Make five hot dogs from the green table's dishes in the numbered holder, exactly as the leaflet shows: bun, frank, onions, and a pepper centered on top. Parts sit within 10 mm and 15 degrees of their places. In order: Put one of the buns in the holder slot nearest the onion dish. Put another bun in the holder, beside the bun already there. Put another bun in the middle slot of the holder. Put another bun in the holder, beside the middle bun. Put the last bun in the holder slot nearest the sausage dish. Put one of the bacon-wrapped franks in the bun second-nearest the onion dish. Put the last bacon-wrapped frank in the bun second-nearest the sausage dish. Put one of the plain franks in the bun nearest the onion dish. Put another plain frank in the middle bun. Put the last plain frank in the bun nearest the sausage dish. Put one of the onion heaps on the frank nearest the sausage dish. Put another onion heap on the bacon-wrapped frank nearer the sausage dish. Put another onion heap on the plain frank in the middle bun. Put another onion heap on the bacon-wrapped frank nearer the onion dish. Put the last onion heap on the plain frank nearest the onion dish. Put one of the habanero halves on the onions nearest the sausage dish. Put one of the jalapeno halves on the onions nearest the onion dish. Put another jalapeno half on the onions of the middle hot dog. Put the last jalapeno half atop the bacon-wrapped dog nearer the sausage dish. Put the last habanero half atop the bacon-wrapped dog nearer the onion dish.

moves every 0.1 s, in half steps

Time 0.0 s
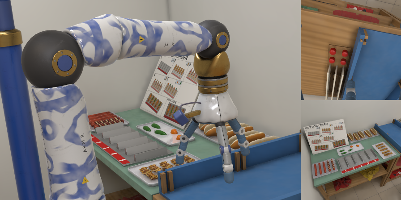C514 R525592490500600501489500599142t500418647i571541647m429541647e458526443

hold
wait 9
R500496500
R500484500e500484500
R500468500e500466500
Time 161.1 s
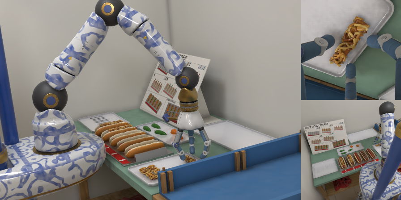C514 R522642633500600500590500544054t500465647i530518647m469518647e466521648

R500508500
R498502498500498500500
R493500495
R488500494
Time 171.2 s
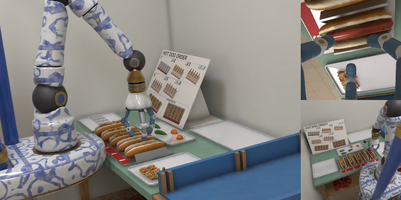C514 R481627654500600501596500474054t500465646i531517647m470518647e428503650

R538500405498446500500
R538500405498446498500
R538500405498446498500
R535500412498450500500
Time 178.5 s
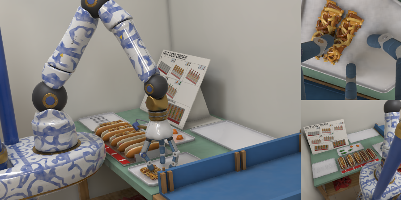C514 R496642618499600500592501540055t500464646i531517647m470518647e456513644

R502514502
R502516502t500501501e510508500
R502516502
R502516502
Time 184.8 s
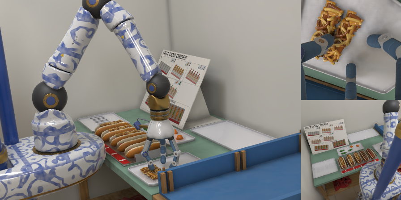C514 R497642619497600499592503540054t500465648i531517647m470518647e457514645

R497450505
R492438510t500498499
R489444515t500497499
R489460515
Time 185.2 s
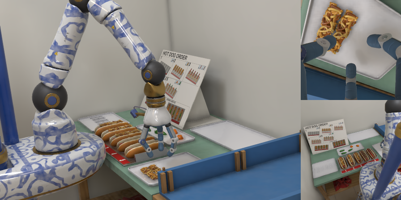C514 R496632620500600500591500540053t500467647i531517647m470518647e446508645

R491476512
R494490508
hold
hold
hold
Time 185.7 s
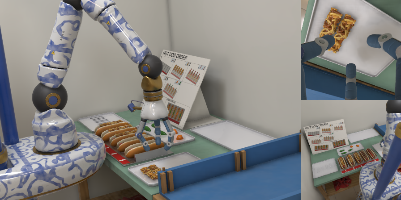C514 R494627623500600500592500540054t500465647i531517647m470518647e442506645

R502506498
R503516495e518508508
R506530490e531514509
R507540486
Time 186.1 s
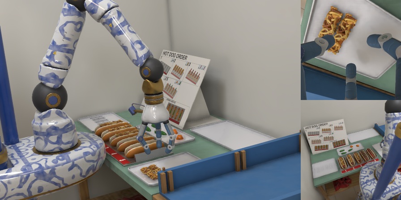C514 R495631622500600500592500540054t500465647i531517647m470518647e446508646

R507546486
R507546486
R504538491500498498500
R501528496
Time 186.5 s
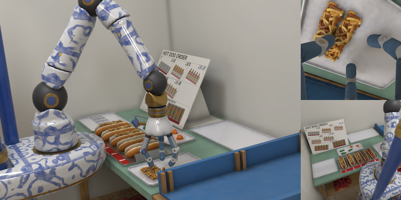C514 R496639619499600500591501540054t500465647i531517647m470518647e454512645

R500518498
hold
R504506501
hold
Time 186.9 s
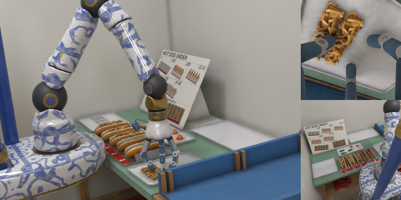C514 R496642619499600500591501541054t500465646i531517647m470518647e456513645

R507506503
R507506503
R504508501
R504512501
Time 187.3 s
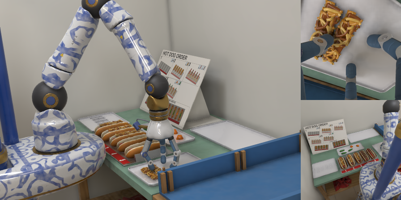C514 R497642619499600500591501541055t500463647i531517647m470518647e457514645

R504516501
R504518501
Rt500502501
hold
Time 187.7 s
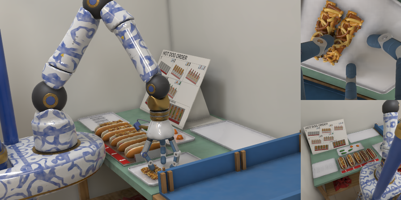C514 R497642619498600499591503541055t500464646i531517647m470518647e458514646

Rt500503502
hold
hold
hold
R505518503
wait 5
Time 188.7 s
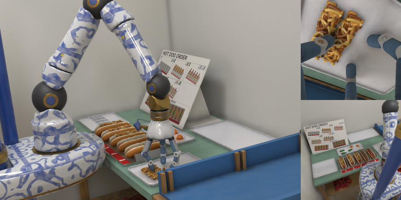C514 R497642619497600498591503541054t500465646i531517647m470518647e458515646

R504508501
R505496503t500503502
R501474504t500503501
R497450507t500503500
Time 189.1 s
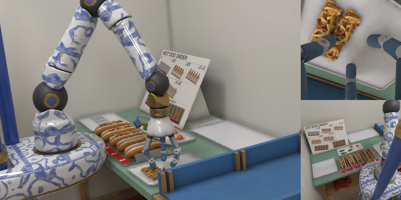C514 R497638619499600500591501541053t500467648i531517647m470518647e455513645

R492438510t500499499
R489444513
R487460513t500498499
R489476513
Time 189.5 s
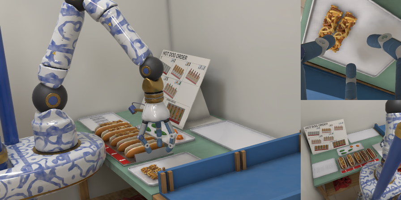C514 R495628622501600500591500541054t500466647i531517647m470518647e443507645

hold
R498498502
hold
R500500500
hold
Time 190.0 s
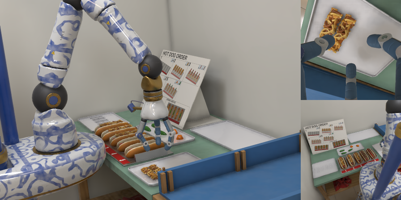C514 R494627623500600500591500541054t500465647i531517647m470518647e442506645

R502508498
R503516495
R506528490
R508540488500502500500
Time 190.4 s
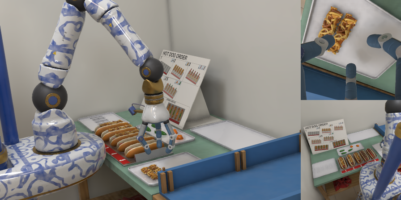C514 R495630622500600500591500541054t500465647i531517647m470518647e445508645

R509548486
R507546486
R504538491
R501528496
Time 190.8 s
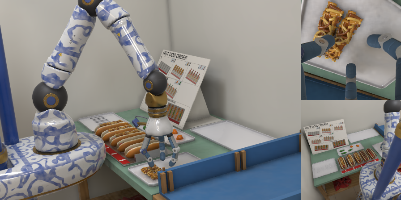C514 R496639619500600500592500540054t500465647i531517647m470518647e454512644

R500516498
R500508500
R502506502
R505506503e506506507
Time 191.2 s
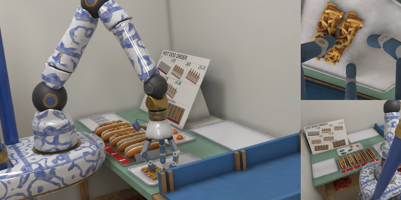C514 R496642619499600500592501540054t500466646i531517647m470518647e456513644

R507504503t500499501
R507506503
R505508503
R504512501
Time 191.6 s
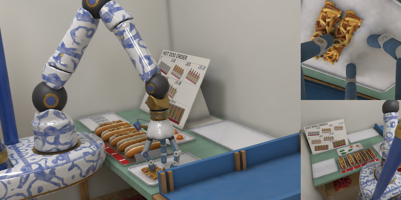C514 R497642619499600500592501540055t500464647i531517647m470518647e457514646

R502516502
R502518502
Rt500502501
hold
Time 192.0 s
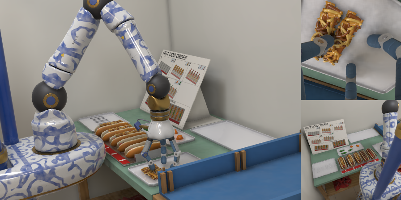C514 R497642619498600499592503540055t500464646i531517647m470518647e458515646

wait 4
Rt500502502
hold
hold
hold
R505512503t500499502i502501500m497501500
R505506503t500492502i507504500m493504500
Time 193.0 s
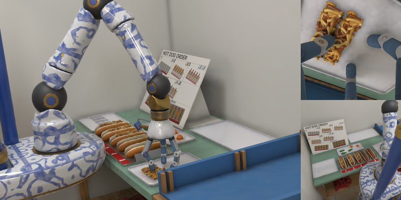C514 R497642619497600499592503540055t500464647i531518647m470518647e458515647

R502496502503502493500t500486501i511506500m489506500
R502484500503504495500t500496501i500501500m499500500
R500476500503512495500t500494500i502501500m498501500
R502476502502520498500t500495499i505503500m495503500
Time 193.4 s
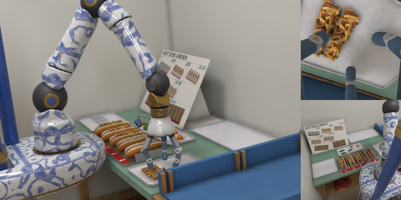C514 R498639619499600500593501536069t500456648i536521647m464521647e455513646

R503484503500530498500t500489498i511506499m489507499
R504492501500538500500t500486499i515509500m485509500
R504496501500540500500t500484499i516509499m484509499
R504496501500542500500t500485500i517510500m484509500
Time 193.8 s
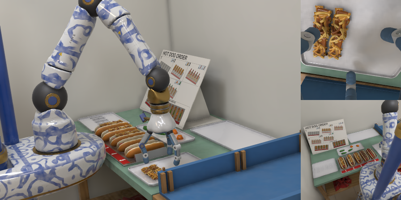C514 R498637619500600500599500515096t500444647i548528647m452528647e454513648

R503496503500542500500t500486500i513507500m487507500
R502496502500542498500i508505500
R504496501500542498500t500495500
R504496501500542500500
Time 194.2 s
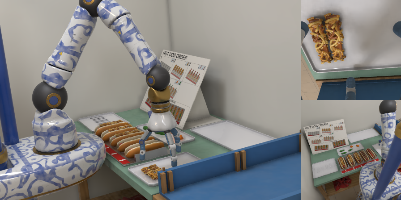C514 R499636620500600500598500479130t500427647i563536647m437536647e454513651

R504498501500542500500
R504498501500542500500
R504496501500536500500e505506521
R502496502500532500500
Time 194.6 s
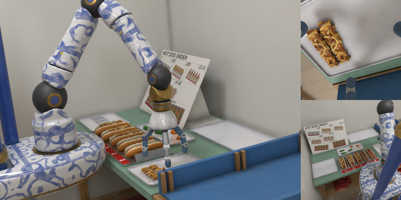C514 R500635620500600500587500451130t500427647i563537647m437536647e455514654

R502498502500522500500
R502500500500514500500
hold
hold
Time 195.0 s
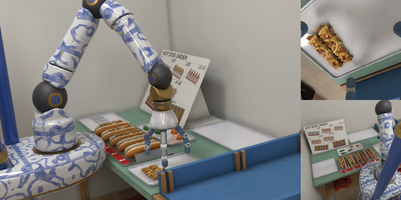C514 R500635620500600500580500440130t500427647i563537647m437536647e455515656

R498504500
R498510500
R500518500
R500524500500502500500
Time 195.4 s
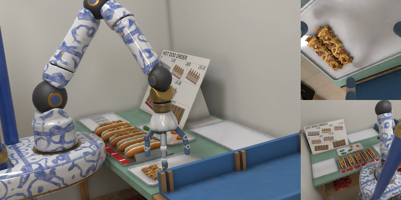C514 R500637620500600500580500440130t500427647i563537647m437536647e457516656

R498528500
R498528500
R500522502500500498500
R500516500
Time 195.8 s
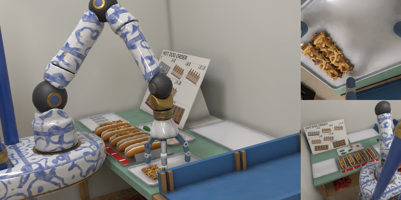C514 R500643620500600500580500439130t500427647i563537647m437536647e460518655

R500510500
R500506500
hold
hold
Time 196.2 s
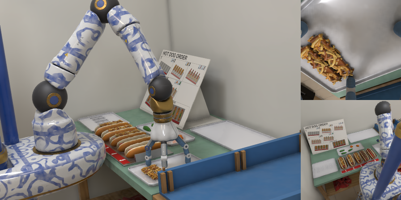C514 R500644620500600500580500439130t500427647i563537647m437536647e461519655

R500500500t500504500i498499500m502499500
Rt500509500i494496500m506496500
Rt500512500i490494500m509495500
Ri491494500m509495500
Rt500500501i501500500m501500500
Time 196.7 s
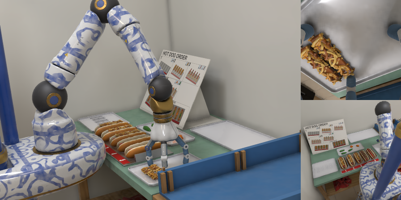C514 R500645620500600500580500439114t500435647i554531647m443534647e461519655

Rt500498501i499499501m504496501
Rt500500501i497499501m505494502
Rt500504500i492496500m508493501
Rt500507500
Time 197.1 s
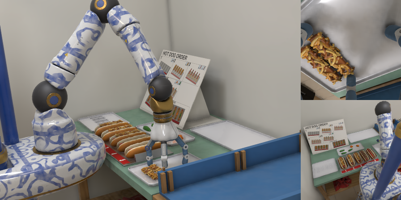C514 R500644620500600500580500439112t500433647i552530648m444533647e461519655

Rt500508500i495497500m506494500
Rt500509500i496498500m506493500
hold
Rt500507500i498499500m506492500
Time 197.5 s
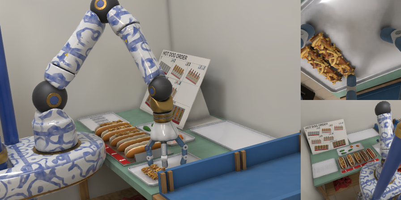C514 R500644620500600500580500440106t500435647i547527647m445533647e461519655

hold
Ri500499500m507491501
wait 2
R504500501m506490501
R509500502
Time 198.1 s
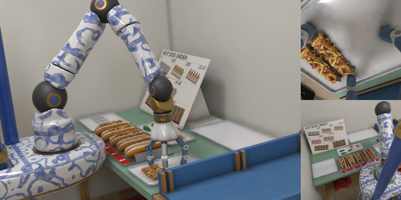C514 R501644621500600500580500439106t500435646i547526647m445533647e461519655

R513500505
R516500507
R516500509
R516500509
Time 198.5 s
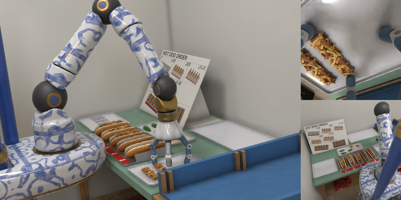C514 R504644622500600500580500439106t500435646i546526647m444532647e463520656

R514500507
R511500504
hold
hold
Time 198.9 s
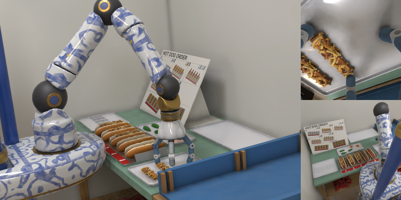C514 R506644623500600500580500439106t500435646i546526647m444532647e463521657

hold
Rt500503500m503496500
Rt500499500m501500500
Ri501501500m499500500
Rt500499500i502501500m499501500
Rt500498500i503502500m498501500
Rt500497500i503502500m497501500
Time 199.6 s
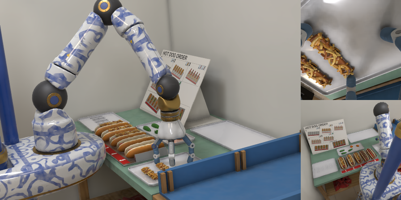C514 R506644623500600500580500439110t500433646i548527647m443534647e463521657

Rt500492500i511507500m492504500
Rt500495500i513508499
Rt500499500i513508499m496502500
Ri506504499m501499500
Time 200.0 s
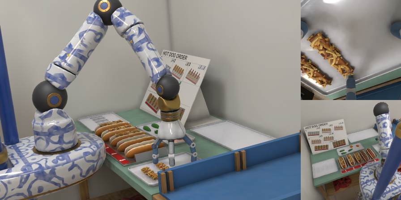C514 R506645623500600500580500439129t500427646i561535647m435537647e463521657

Rm503498500
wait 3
R500498500
R500494500
R500486500500498500500
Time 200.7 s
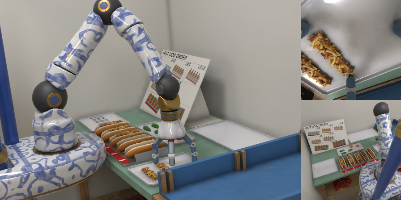C514 R506644623500600500580500439127t500428646i562536647m438535647e463521657

R498478500500496500500
R496474501500488500500t500505500i495497500m505497500
R494474501500478500500t500511500i490494500m510495500
R492474502498470500500t500511500i490494500m510494500
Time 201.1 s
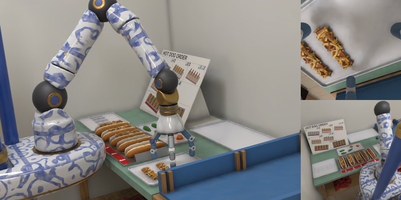C514 R505639623501600500585499447117t500433646i558533647m443533647e459518656

R490478502498460502500t500509500i490494500m510494500
R488480503500454502500t500505500i490494500m510494500
R488480503500452502500t500504500i489494500m510494500
R488480503500452500500t500505500i489494500m510494500
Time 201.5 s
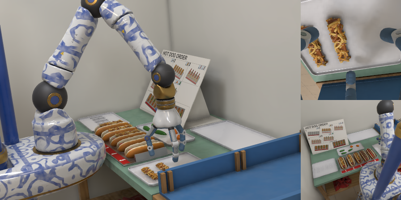C514 R503634623500600500597500477092t500442646i546526647m455526647e454513653

R488480503500452500500t500507500i489494500m510494500
R488482503500452502500t500509500i490494500m510494500
R488482503500452502500t500509500i491495500m509495500e480488492
R488482503500456502500t500511500i496497500m504498500
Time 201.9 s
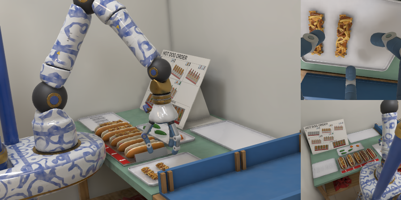C514 R501631624500600500600500509071t500450646i535520647m465520647e449510650

R491484504500460500500t500512500i497498500m504498500
R492488502500468500500t500501500
R496492501500478502500t500504499i490494497m511494497
R498494500500488502500t500502500i499500500m501499500
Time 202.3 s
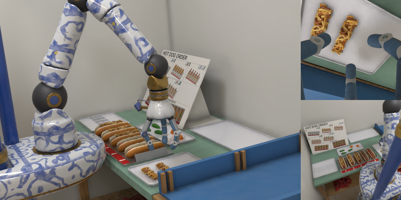C514 R499627625500600500593500537057t500459646i530517646m471517646e445508648

Rt500504500
Rt500504500
R500500500t500504499i494497498m505497498
Rt500501500i501500500m499501500
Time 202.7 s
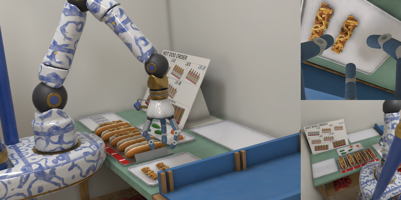C514 R499627625500600500592500539052t500464646i529517646m471516646e445508648

Rt500501500
Rt500500501
hold
hold
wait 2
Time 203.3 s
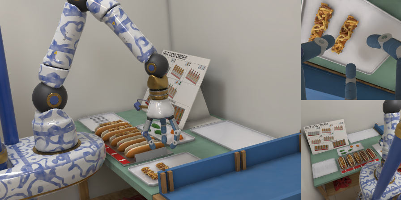C514 R499627625500600500592500539054t500465647i530517646m470517646e445508648

R500510498
R501520494
R504534489498498500500
R503544485498496500500
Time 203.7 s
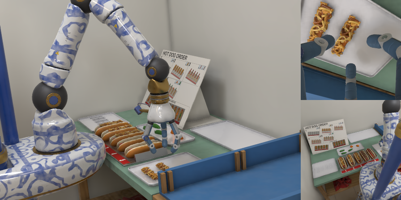C514 R499631623500600500592500540054t500465647i530517646m470517646e449510648

R503550485500496498500
R503550487500496498500
R502542491
R501530496
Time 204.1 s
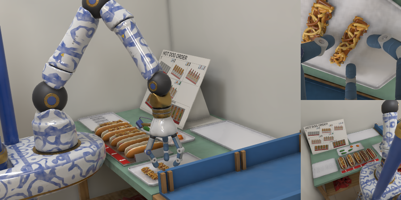C514 R500642621500600499591500542054t500465647i530517646m470517646e457514647

R500518498
R500510498
hold
hold
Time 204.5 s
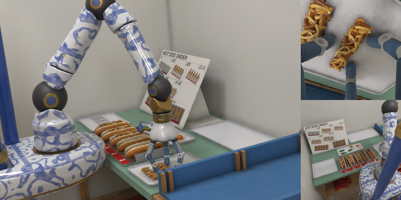C514 R500644620500600499591500542054t500465647i530517646m470517646e459516646

hold
Rt500503500i498499500m502499500
Rt500508500i493496500m507496500
Rt500512500i490495500m510494500
Rt500512500i490495500m510494500
Rt500502500i496498500m504498500
